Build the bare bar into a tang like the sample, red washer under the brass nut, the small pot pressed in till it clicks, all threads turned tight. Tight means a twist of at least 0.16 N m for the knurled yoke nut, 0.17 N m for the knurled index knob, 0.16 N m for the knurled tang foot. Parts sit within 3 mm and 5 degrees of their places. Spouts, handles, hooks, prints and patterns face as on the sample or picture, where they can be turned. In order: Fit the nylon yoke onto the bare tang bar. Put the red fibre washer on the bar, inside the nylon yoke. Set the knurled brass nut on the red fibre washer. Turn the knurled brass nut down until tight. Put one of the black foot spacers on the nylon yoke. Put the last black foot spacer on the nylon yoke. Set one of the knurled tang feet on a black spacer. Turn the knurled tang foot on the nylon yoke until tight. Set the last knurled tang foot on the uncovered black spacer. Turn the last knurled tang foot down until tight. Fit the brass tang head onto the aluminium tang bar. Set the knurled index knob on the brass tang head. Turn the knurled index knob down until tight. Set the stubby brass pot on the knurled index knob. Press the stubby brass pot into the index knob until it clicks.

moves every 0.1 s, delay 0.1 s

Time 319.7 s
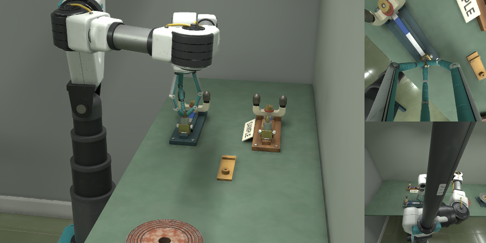C524 R500674668500600501525501403006t500492698i509505699m492505698e505593580

R499500500
R499501500
hold
R499501500
hold
hold
R499499501
hold
hold
Rt500527488i463481480m536481480
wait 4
Rt500519492i473487487m526486487
Rt500506498i492496497m508496497
Rt500499500i501500500m499500500
Rt500499500i501501500m499501500
Rt500499500i501501500m499501500
Rt500498500i501501500m499501500
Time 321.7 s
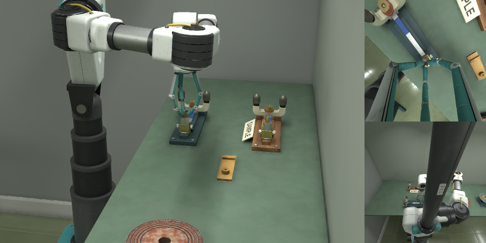C524 R500673668500600501525501403011t500490699i512507699m489506699e505593580

Rt500494500i504503500m495503500
Rt500493500i504503500
Ri503502500
hold
hold
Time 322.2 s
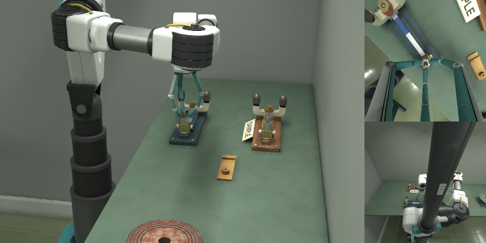C524 R500674668500600501525501403023t500482699i516509699m485509699e505593580

hold
R499494501t500495501i504502501m496502501
R499486501t500489501i509505501m491505501
R499474501t500485500i513507500m487507500
R499463501t500487500i512507500m488507500
R499455501
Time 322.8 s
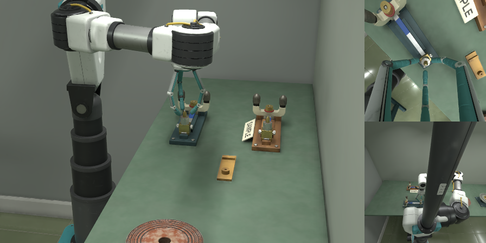C524 R500670668500600501525501403043t500471700i524514700m476514700e505591580

R499452501i503502500
R499459501
R499468501
R499481501
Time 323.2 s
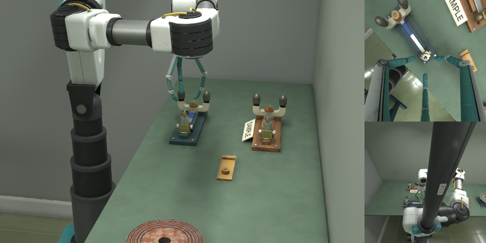C524 R500656668500600501525501403059t500464700i531518700m469518700e505584579

R499490501
hold
hold
hold
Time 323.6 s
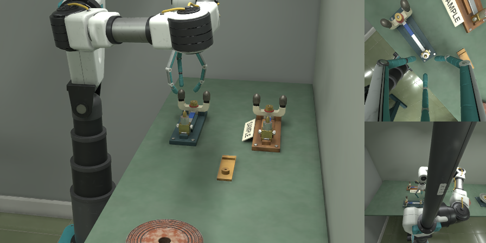C524 R500652668500600501525501403059t500464700i531518700m469518700e505582579

hold
R499499501
hold
hold
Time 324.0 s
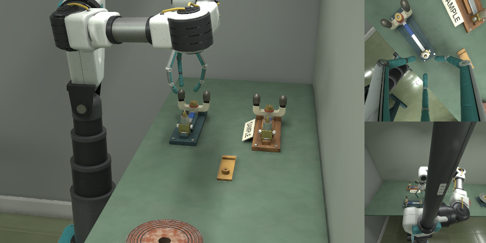C524 R500652668500600501525501403059t500464700i531518700m469518700e505582580

hold
hold
hold
hold
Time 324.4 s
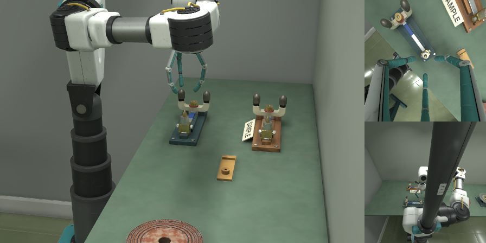C524 R500652668500600501525501403059t500464700i531518700m469518700e505582579

done
